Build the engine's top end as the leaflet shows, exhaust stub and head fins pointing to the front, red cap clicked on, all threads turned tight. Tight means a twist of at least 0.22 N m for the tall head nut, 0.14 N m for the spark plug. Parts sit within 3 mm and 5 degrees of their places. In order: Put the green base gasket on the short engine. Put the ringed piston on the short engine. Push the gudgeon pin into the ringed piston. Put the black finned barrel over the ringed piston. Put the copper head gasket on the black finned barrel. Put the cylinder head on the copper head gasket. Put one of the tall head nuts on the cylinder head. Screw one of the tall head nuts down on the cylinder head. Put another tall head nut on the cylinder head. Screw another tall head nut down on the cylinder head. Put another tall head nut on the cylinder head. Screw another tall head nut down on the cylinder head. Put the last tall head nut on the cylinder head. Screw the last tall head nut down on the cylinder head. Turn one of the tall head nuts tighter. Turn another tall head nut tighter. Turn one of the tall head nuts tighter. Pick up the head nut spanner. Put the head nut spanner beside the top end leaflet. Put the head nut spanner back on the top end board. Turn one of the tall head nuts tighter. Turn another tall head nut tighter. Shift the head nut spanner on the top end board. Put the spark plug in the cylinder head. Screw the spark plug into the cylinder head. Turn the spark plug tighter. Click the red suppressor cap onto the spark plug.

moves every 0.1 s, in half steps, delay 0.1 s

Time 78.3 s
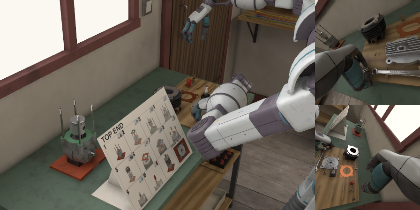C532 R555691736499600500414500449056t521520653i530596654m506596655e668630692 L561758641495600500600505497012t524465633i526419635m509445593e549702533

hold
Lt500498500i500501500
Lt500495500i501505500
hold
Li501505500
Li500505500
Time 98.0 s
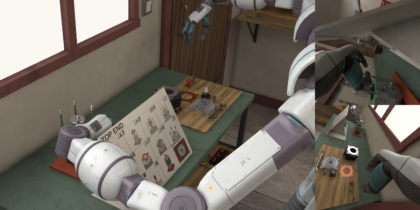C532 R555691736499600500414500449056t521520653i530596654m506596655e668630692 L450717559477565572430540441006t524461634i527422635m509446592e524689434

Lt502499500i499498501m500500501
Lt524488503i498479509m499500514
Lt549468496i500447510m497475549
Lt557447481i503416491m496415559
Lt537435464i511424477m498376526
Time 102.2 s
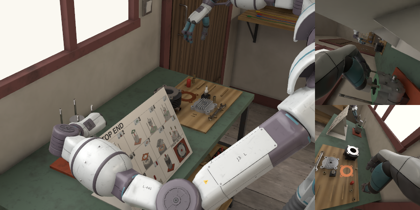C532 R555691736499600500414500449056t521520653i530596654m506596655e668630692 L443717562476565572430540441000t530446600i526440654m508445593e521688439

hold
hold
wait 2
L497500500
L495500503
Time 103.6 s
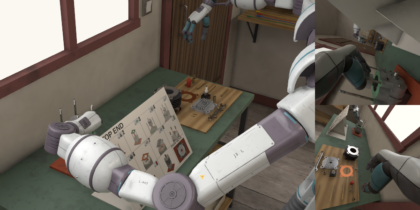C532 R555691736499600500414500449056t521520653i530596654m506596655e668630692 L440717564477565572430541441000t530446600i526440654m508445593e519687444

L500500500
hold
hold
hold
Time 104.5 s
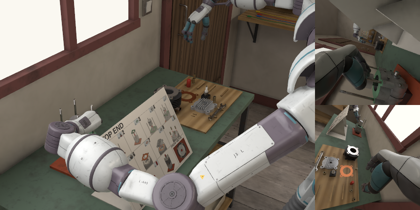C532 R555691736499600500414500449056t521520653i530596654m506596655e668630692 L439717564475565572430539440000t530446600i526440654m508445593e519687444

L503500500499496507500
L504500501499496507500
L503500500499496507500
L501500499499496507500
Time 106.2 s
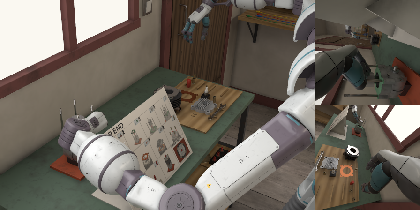C532 R555691736499600500414500449056t521520653i530596654m506596655e668630692 L440717564457562566430524433000t530445600i526439654m508445593e523689436

L493500505
L493500505
L493502505500498500500
L493500505
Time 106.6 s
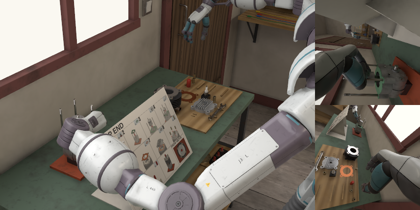C532 R555691736499600500414500449056t521520653i530596654m506596655e668630692 L439716565457561566430524433000t530445600i526439654m508445593e522689437

L495500503
L495500503
L493500505
L500500500t500501500
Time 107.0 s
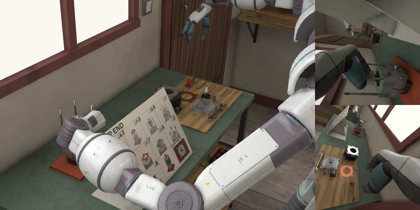C532 R555691736499600500414500449056t521520653i530596654m506596655e668630692 L438717565457561566431524432000t530445599i526439654m508445593e522689438

hold
Lt499501500
hold
Lt499500500
hold
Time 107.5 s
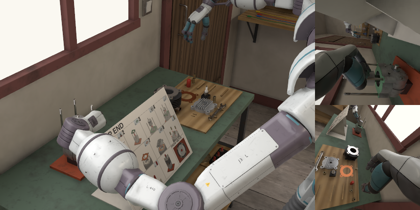C532 R555691736499600500414500449056t521520653i530596654m506596655e668630692 L438717565457561566431524432000t530446600i526439654m508445593e522689437

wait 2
L499500501501498499500
hold
L500500500500498500500
L500500500499498499500
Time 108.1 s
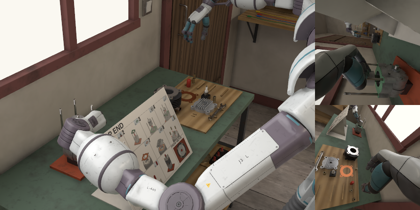C532 R555691736499600500414500449056t521520653i530596654m506596655e668630692 L438717565456561566432525431000t529445600i526439654m508445593e523689437

L500500500499496499500
hold
L501502499500498500500t500499500
L501500499501498499500
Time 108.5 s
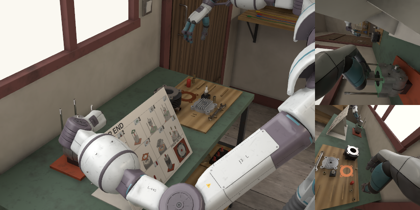C532 R555691736499600500414500449056t521520653i530596654m506596655e668630692 L438717565455562564433525430000t529446600i526440654m508445593e523689436

hold
L499498501500498500500
L499500501
L499500501
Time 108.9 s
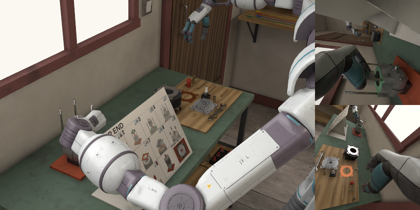C532 R555691736499600500414500449056t521520653i530596654m506596655e668630692 L438716565454562564435525429000t529445600i526439654m508445593e523689436

L496500502
hold
L496500502
L500500500t500501500
hold
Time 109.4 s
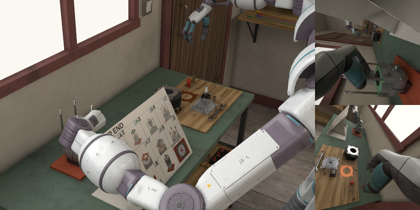C532 R555691736499600500414500449056t521520653i530596654m506596655e668630692 L438716565454562564435525429000t530445599i526439654m508445593e523689436

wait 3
Lt500499500
L501500499500502497500
L508498494498506490500
L515492489498510485500
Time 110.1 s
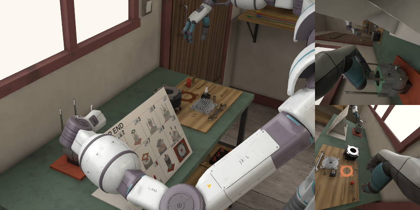C532 R555691736499600500414500449056t521520653i530596654m506596655e668630692 L438716565455562564435526429000t530445600i526440654m508445593e523689436

L519484485496514480500
L520474483492512476500
L516458482489508477500
L512448484487502478500
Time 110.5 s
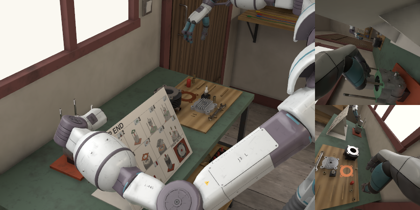C532 R555691736499600500414500449056t521520653i530596654m506596655e668630692 L443714562469569565433533433000t530445600i526440654m508445593e521686436

L509456487489500482500
L505472491492500488500
L501488496
hold
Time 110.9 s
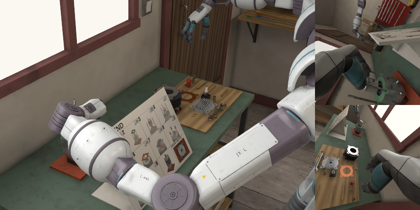C532 R555691736499600500414500449056t521520653i530596654m506596655e668630692 L445706560478577560437536431000t530445600i526440654m508445593e517680435

hold
hold
hold
R489514479497498503500 L497474492e492482490
R476530457495496506500 L493444483e488470484
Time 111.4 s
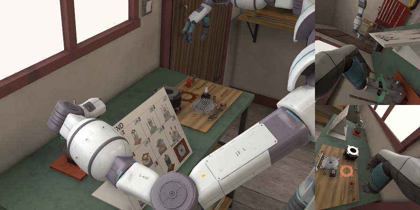C532 R555691736499600500414500449056t521520653i530596654m506596655e668630692 L445705559479577560437536431000t530445600i526440654m508445593e517680435

R465544434493492510500 L489416474e486460480
R460550424491492513500 L490408469e487458478
R457554419491490513500 L489404455497494497500
R456554420491490513500 L491412444495486493500
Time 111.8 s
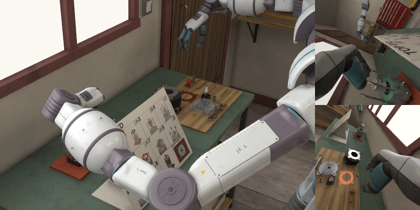C532 R548699724493600496417492445056t521520653i530596654m506596655e668632692 L443690554478577560437536431000t530445600i526440654m508445593e515672431

R456554420489490515500 L491434433492476488500
R457554419488492513500 L492458425492472485500
R456554417489492512500 L494474422492468485500e527464425
R455554419491490513500 L496480424491468484500e529462426
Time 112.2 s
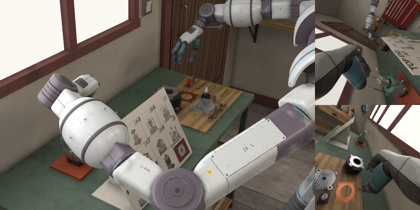C532 R539710707485598488422480441056t521520653i530596654m506597655e665638691 L441675541476582552452536420000t530445600i526440654m508445593e517664419

R456550423491490513500 L496482427491468484500e529462432
R461552427491492513500 L496486427491468484500e529464438
R467540441492494512500 L495482428489468485500e531462439
R476528457493494507500 L496480427489468485500e531460445
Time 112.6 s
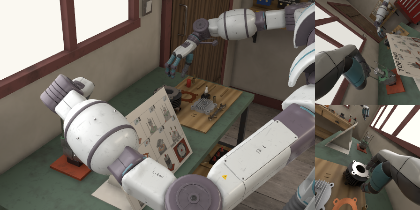C532 R529721690477595480428470437056t521520653i530596654m506597655e660648690 L441672524475588540476535409000t530445600i526440654m508445593e523656404

R487514475 L496484427491468484500e531460447
L495484425492468485500
L495486425489468485500
L493482427489468485500
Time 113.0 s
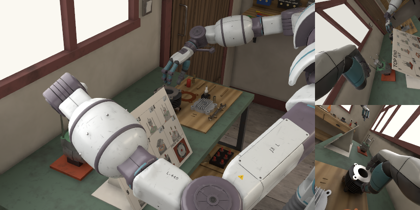C532 R526725684475594477431466436056t521520653i530596654m506597655e658652689 L440669508477593529502530405000t530445600i526440654m508445593e530648393

L493482427489468485500
L493486427489468485500
L492484425489468485500
L492484425489468485500
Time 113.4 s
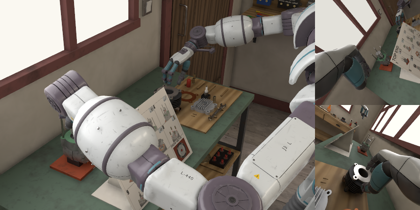C532 R526725684475594477431465436056t521520653i530596654m506597655e658652689 L439665492482597517527522406000t530445600i526440654m508445593e535641386

L493484427489466485500
L493484427489466485500
L493484427489468485500e516472482
L492486431489472485500e512474487
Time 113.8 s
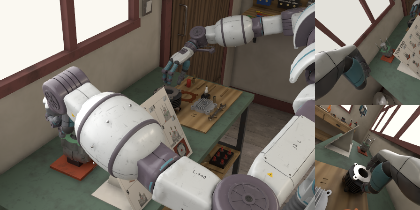C532 R526725684474594477431465436056t521520653i530596654m506597655e658652689 L438662476491599507551511415000t530445600i526440654m508445593e540636381

L493488445492476488500
L495490461494482492500
R500502500 L497496479496490496500
hold
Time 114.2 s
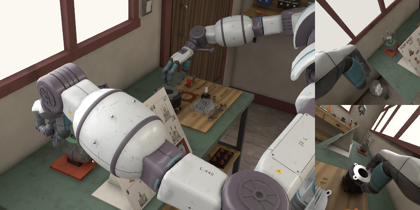C532 R526724684474594477431465436056t521520653i530596654m506597655e658652689 L437660465499600502565502424000t530445600i526440654m508445593e542632378

hold
hold
hold
R499504501501492501500
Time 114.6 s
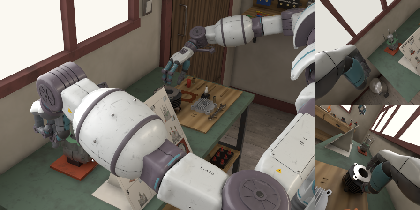C532 R526725684475594477431465436056t521520653i530596654m506597655e658652689 L437659463499600500567500426000t530445600i526440654m508445593e542631378

R499510501501482501500
R497516503500474500500
R497520503500470500500e449528494
R499520501501472499500
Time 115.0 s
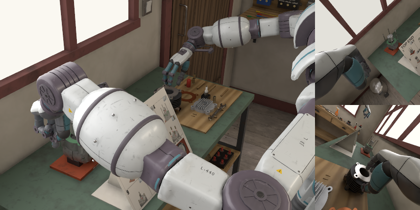C532 R526726685476594475439465429056t521520653i530596654m506597655e654656689 L437659463499600500567500426000t530445600i526440654m508445593e542631378

R497518500501478499500
R499522499
R500528500500496497500
R500528500
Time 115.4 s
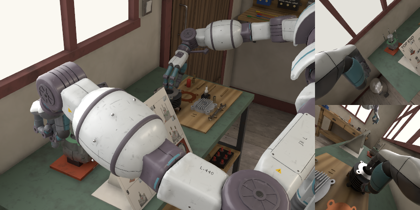C532 R526731685481594472451466420056t521520653i530596654m506597655e646660687 L437659463499600500567500426000t530445600i526440654m508445593e542631378

R500528500
R501518501
hold
hold
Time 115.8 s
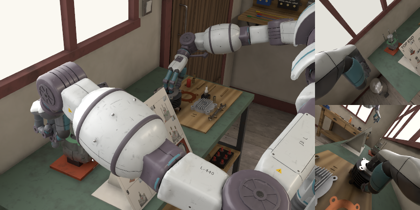C532 R526736685482594471451466420056t521520653i530596654m506597655e644663686 L437659463499600500567500426000t530445600i526440654m508445593e542631378

hold
Rt500502500i500499500m500498500
Rt500505500i500495500m500495500
Rt500509500i500492500m500491500
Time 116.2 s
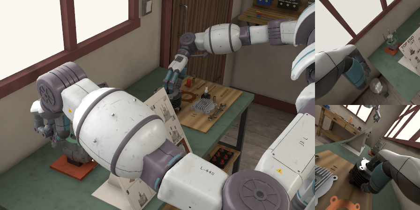C532 R526736685482594472451466420055t521520653i530596654m506596655e644663686 L437659463499600500567501426000t530445600i526440654m508445593e542631378

Rt500511500i500490500m500489500
Rt500510500i500489500m500489500
R500500500t500502500i500501500m500499499
Rt501509498i500495499m500497498
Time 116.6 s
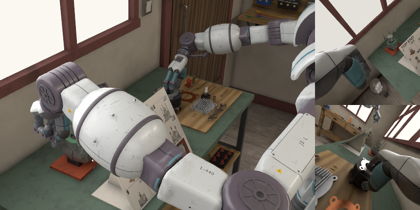C532 R526736685482594472451466420040t521527654i530588655m506587656e644663686 L437659463499600500567501426000t530445600i526440654m508445593e542631378

Rt502522494i500488496m500494496
Rt503530491i500480495m500489496
hold
Rt502529492i500480495m500487497 L501500499
hold
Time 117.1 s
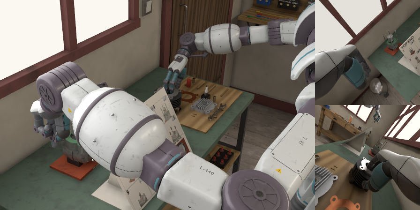C532 R526736685482594472450467420037t522530653i530587654m506588654e644663686 L437659463499600500567500426000t530445600i526440654m508445593e542631378

hold
R500478500t502529491
R500458500
R499444501
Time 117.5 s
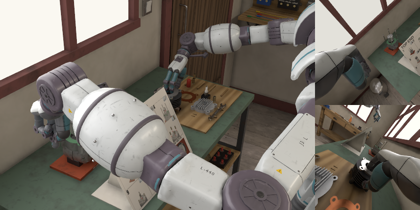C532 R526736685482594472450467420037t522530653i530587654m506587655e644662686 L437659463499600500567501426000t530445600i526440654m508445593e542631378

R501442501
R503450500
Re503490503
hold
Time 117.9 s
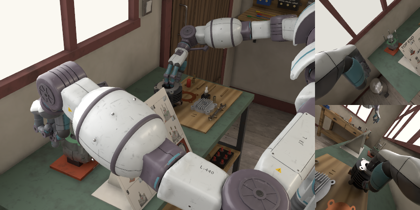C532 R526727685483595473450468419037t521529653i530586654m506587656e646659688 L437659463499600500567501426000t530445600i526440654m508445593e542631378

hold
R503494500495500503500
R503490500493500505500
hold
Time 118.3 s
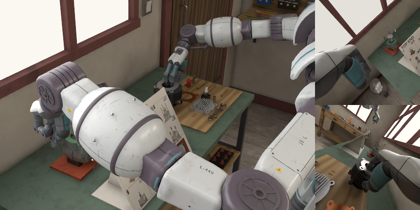C532 R526726685483595473450468419037t521529653i530586654m506587656e646658688 L437659463499600500567500426000t530445600i526440654m508445593e542631378

hold
hold
hold
R501492499496500504500
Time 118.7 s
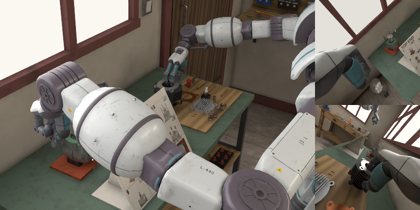C532 R526726685482594472450467420037t521529653i530586654m506587656e646658688 L437659463499600500567500426000t530445600i526440654m508445593e542631378

hold
hold
hold
R501482499
R501472499
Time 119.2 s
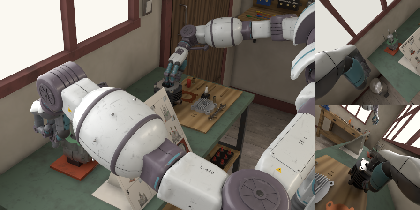C532 R526726685481594472451466420037t521529653i530586654m506587656e646658688 L437659463499600500567500426000t530445600i526440654m508445593e542631378

R503456500
R503446497
R495430490e505474510
R486422480
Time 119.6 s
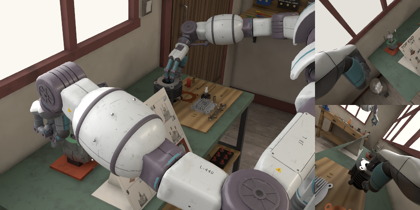C532 R526720685481594472451466420037t521529653i530586654m506587656e648656689 L437659463499600500567500426000t530445600i526440654m508445593e542631378

R470418462495500503500
R455424446
R441436431
R435446426e455506497
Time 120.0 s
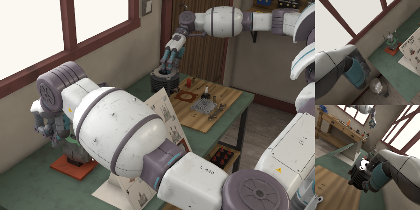C532 R521707679481594472451466420037t521529653i530586654m506587656e646652690 L437659463499600500567500426000t530445600i526440654m508445593e542631378

R433452421e450506496
R435450423
R438452423495500506500
R436450424
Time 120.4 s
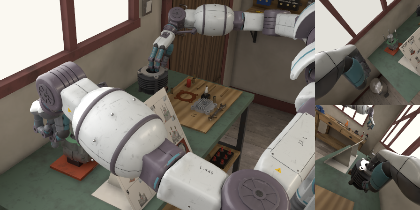C532 R506697662482594471451466420037t521529653i530586654m506587656e635654689 L437659463500600500567500426000t530445600i526440654m508445593e542631378

R435448423
R435450423e433502488
R435452423e433498485
R435452423e430500483
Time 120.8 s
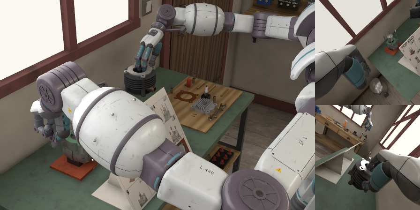C532 R494690647481594471451465420037t521529653i530586654m506587656e622656686 L437659463499600500567500426000t530445600i526440654m508445593e542631378

R435450423495500506500e428502478
R436452424t504531491i500482495m500487495
R436450424
R438450423
